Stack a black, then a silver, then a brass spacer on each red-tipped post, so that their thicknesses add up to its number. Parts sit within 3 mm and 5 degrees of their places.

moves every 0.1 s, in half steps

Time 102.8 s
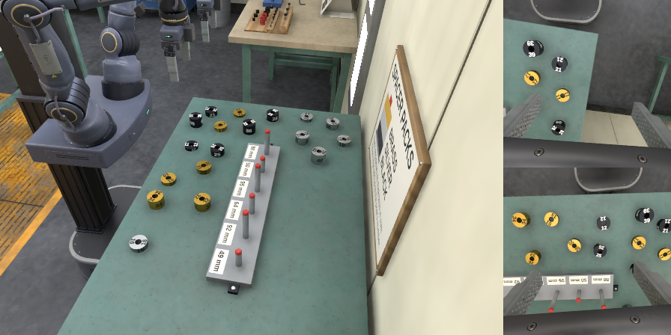C542 R452629489500600500514500599110e377577467 L465640575500600500514500599110e399576616

R498498501 L498498501
B501497500
B503489499
B507478497
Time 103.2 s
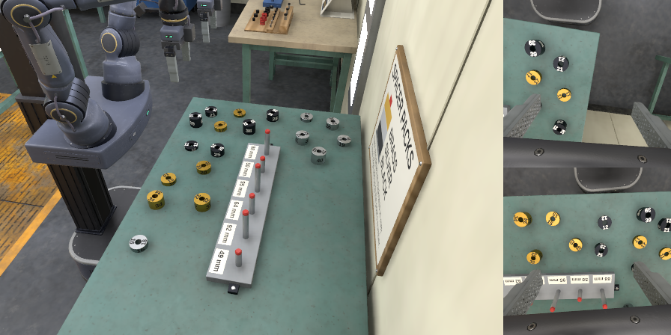C542 R453629487500600500514500599110e377577466 L465640572500600500514500599110e399576614

B511467496
B514458495
B517448495
B518442494
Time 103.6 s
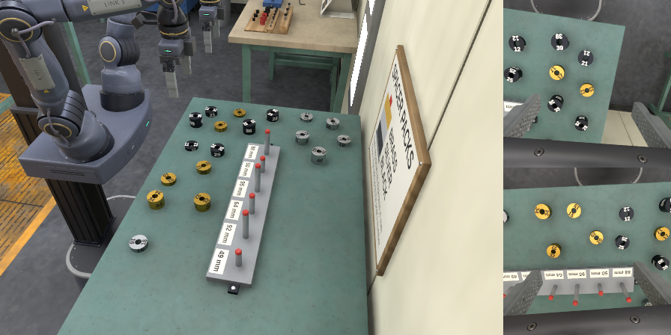C542 R455629466500600500515500599110e380577448 L469640551500600500515500599110e403576597

R496500498 B520437493
B521434492
B521435493
L497500502 B521435493
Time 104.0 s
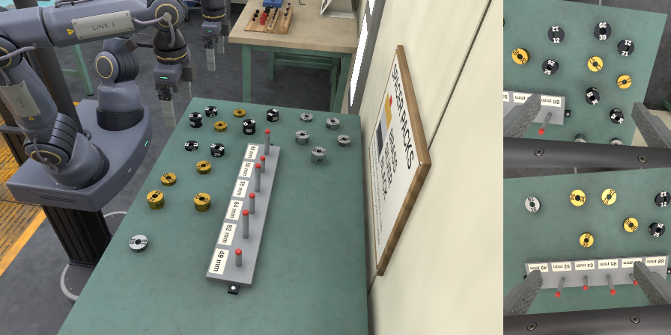C542 R458629436500600500517500599110e382577420 L474640520500600500517500598110e409576568

B519440493
B518444493
B515451495
B512461496
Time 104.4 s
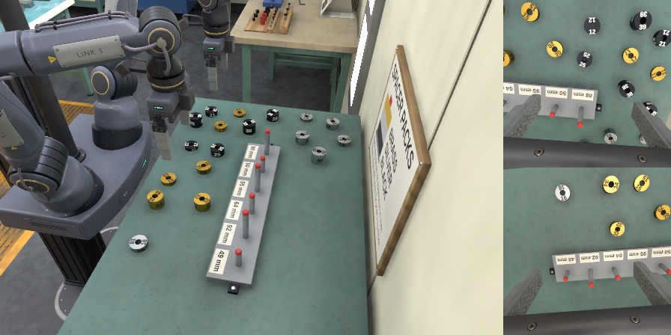C542 R460629411500600500519500598110e384577396 L477640495500600500519500598110e413576543

B510471497
B506482498
hold
hold
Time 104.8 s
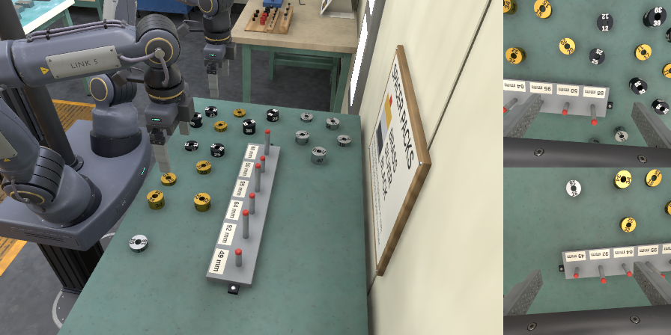C542 R460629404500600500519500598110e384577386 L478640488500600500519500598110e414576534

hold
hold
hold
hold
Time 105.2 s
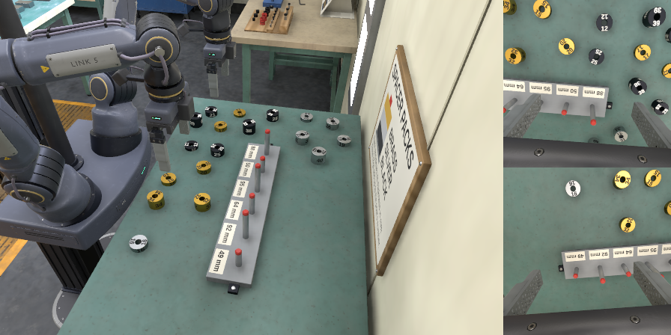C542 R460629404500600500519500598110e384577387 L478640489500600500519500598110e414576534

hold
L499500503
L512504509499500498500
L529512518500500496500
L553522531499500494500
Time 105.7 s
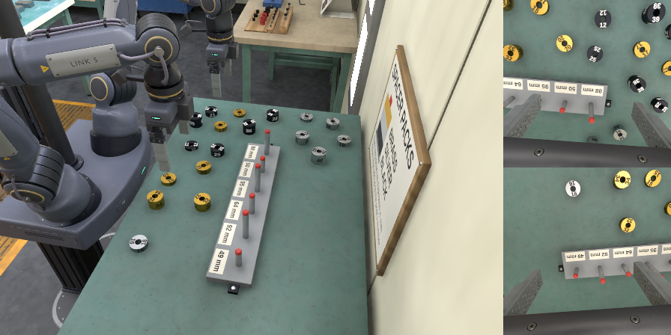C542 R460629404500600500519500598110e384577387 L481642490501600500520500598110e415576534

L571528542499500491500
L582530549497500488500
L588528550496500486500
L589528552496500486500
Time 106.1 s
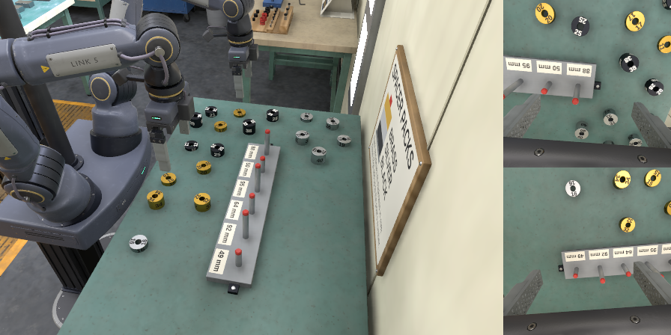C542 R460629404500600500519500598110e384577387 L497648500508600498520500598110e422578533

L589528552498500485500
L589528552498500485500
L584524548499500487500
L570520540498500489500
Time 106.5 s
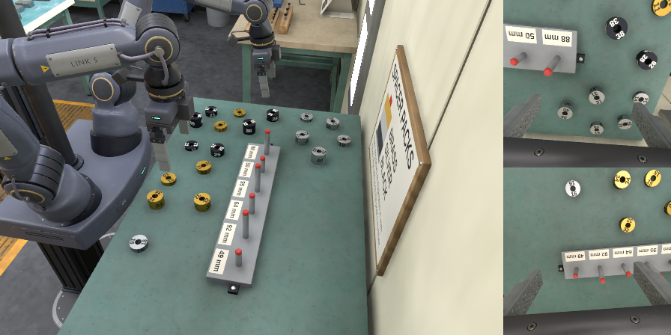C542 R460629404500600500519500598110e384577387 L516654510517598497520500598110e431582533

L549514529498500492500
L526508517
hold
hold
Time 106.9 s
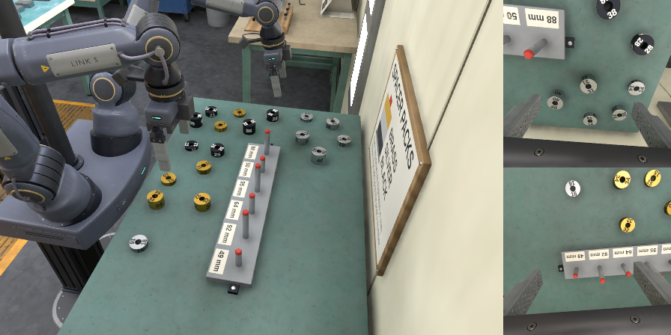C542 R460629404500600500519500598110e384577387 L523656514520598496520500598110e436585533

hold
hold
hold
L496496498
hold
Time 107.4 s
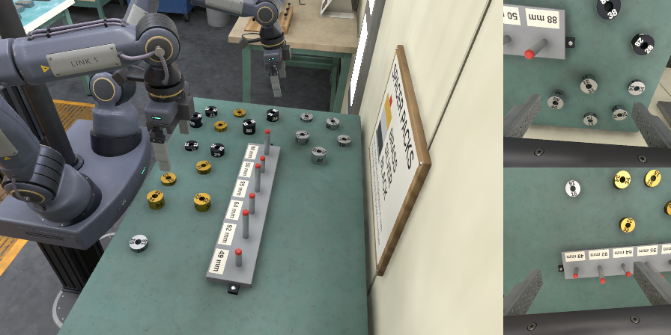C542 R460629404500600500519500598110e384577387 L523656514520598496520500598110e435585533

hold
hold
L487516505501500502460
L477536511502498503460
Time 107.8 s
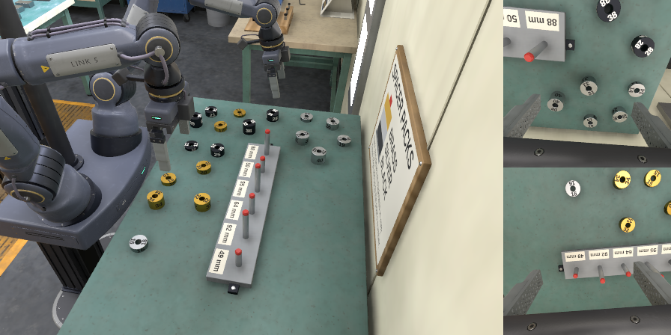C542 R460629404500600500519500598110e384577387 L521658515519598496520500598110e435585533

L461562521502496508460
L448582526502496511500
L443592529501494513468
L438596532503494517500
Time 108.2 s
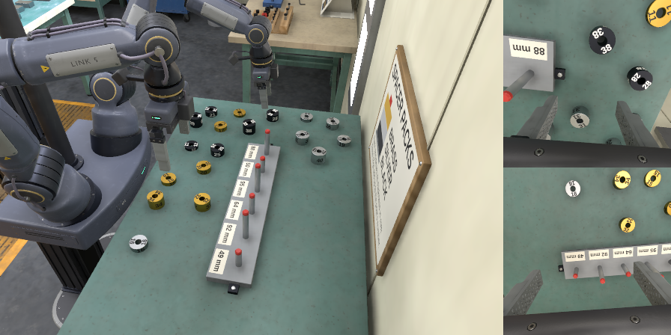C542 R460629404500600500519500598110e384577387 L511675520512599498516500599070e434585535

L439594531503494517500
L441590530502494515500
L448576526503496512500
L460556519502498508500
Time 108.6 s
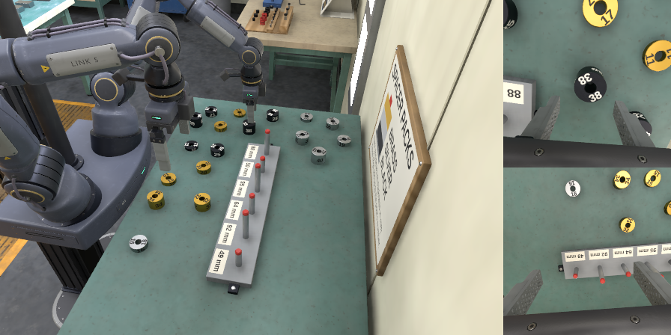C542 R460629404500600500519500598110e384577387 L500693526501600500513500599064e437587537

L478528510500498504500
hold
hold
hold
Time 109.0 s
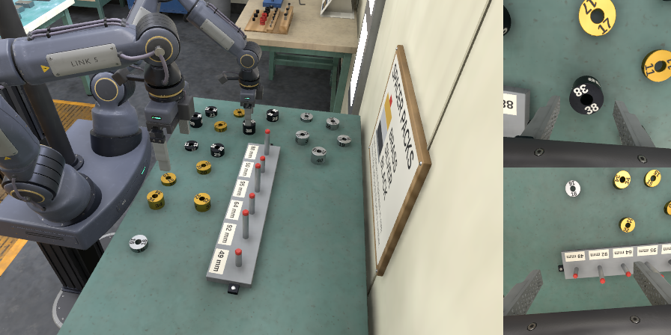C542 R460629404500600500519500598110e384577387 L499695527500600500512500599064e438588537

L497518499
L497538499500500500492
L497540499
L499528498
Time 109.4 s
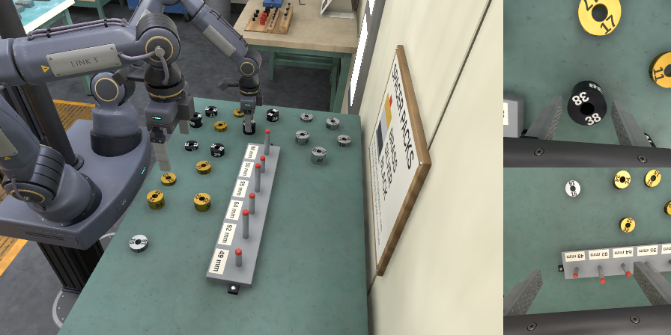C542 R461629404500600500519500598110e384577387 L499702526500600500512500599056e441590537

L497512499
hold
hold
L498498501500500500469
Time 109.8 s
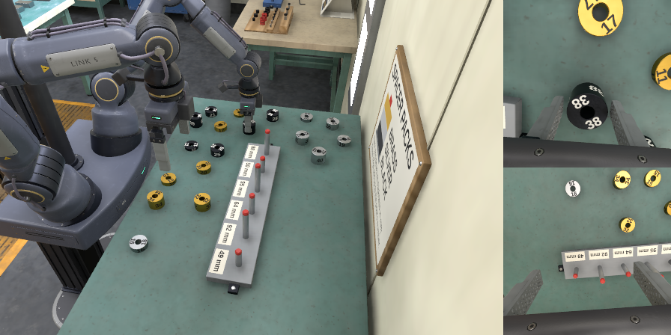C542 R460629404500600500519500598110e384577387 L499703526500600500512500599049e442590537

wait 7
L500498500
hold
hold
hold
L499482498
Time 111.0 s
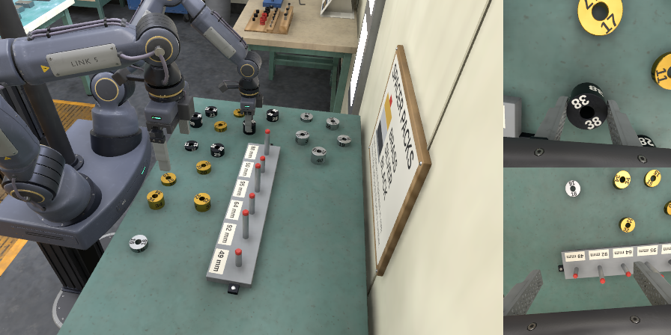C542 R460629404500600500519500598110e384577387 L499703527500600500512500599046e442591537

L500462493
L501438474499502498500
L501422451
L501416434500504500500
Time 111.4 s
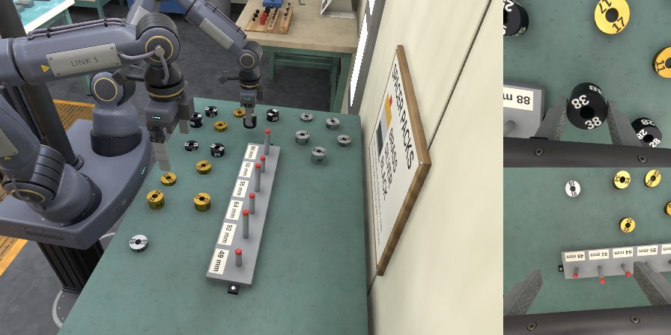C542 R460629404500600500519500598110e384577387 L499690520500600500513500599046e437587535

L504416428
L503418426500504500500
L504420424500504500500
L503422419500506500500
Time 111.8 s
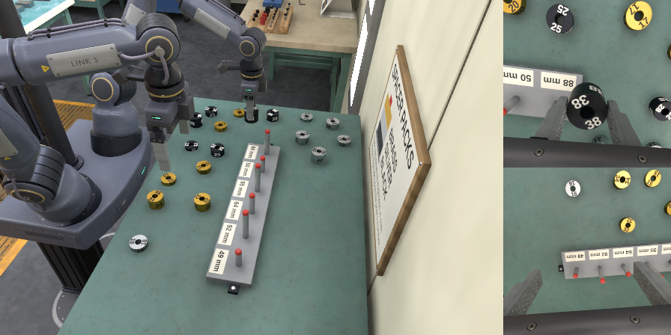C542 R460629404500600500519500598110e384577387 L500674504500600500516500599046e434583531

L503430419500506500500
L505436409499506498500
L506448404499506498500
L505464397500508500500
